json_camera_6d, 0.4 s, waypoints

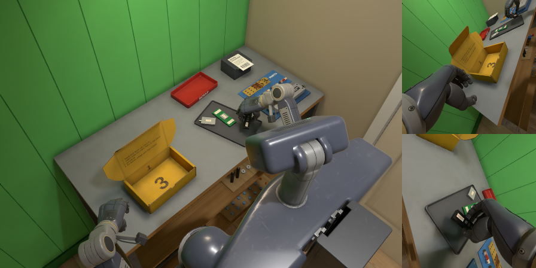R 205 -65 1447, 5 46 89, -98 -14 12, 24, tips 15 28 124, 21 67 126, 4 67 125, -13 62 121, -28 64 109. L -242 265 1043, 0 41 91, 3 91 -41, 30, tips 15 -24 124, 21 -70 126, 4 -69 125, -13 -71 122, -28 -72 109. Base. Camera 1147, -1 -64 -77
{"right": {"position": [0.205, -0.065, 1.447], "rotation": [-0.176, 0.876, -0.449, -0.983, -0.136, 0.121], "gripper": 0.024, "thumb": [0.015, 0.028, 0.124], "index": [0.021, 0.067, 0.126], "middle": [0.004, 0.067, 0.125], "ring": [-0.013, 0.062, 0.121], "little": [-0.028, 0.064, 0.109]}, "left": {"position": [-0.242, 0.265, 1.043], "rotation": [1.000, -0.024, 0.011, 0.027, 0.910, -0.414], "gripper": 0.030, "thumb": [0.015, -0.024, 0.124], "index": [0.021, -0.070, 0.126], "middle": [0.004, -0.069, 0.125], "ring": [-0.013, -0.071, 0.122], "little": [-0.028, -0.072, 0.109]}, "base": [0.000, 0.000, 0.000]}

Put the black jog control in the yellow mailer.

{"right": {"position": [0.122, -0.033, 1.397], "rotation": [0.227, 0.866, -0.445, -0.973, 0.184, -0.140], "gripper": 0.009, "thumb": [0.015, 0.039, 0.121], "index": [0.020, 0.062, 0.124], "middle": [0.004, 0.062, 0.124], "ring": [-0.013, 0.062, 0.121], "little": [-0.027, 0.065, 0.109]}, "left": {"position": [-0.242, 0.265, 1.043], "rotation": [1.000, -0.024, 0.011, 0.027, 0.910, -0.414], "gripper": 0.030, "thumb": [0.016, -0.024, 0.124], "index": [0.021, -0.070, 0.125], "middle": [0.004, -0.070, 0.125], "ring": [-0.013, -0.071, 0.122], "little": [-0.028, -0.072, 0.109]}, "base": [0.000, 0.000, 0.000]}
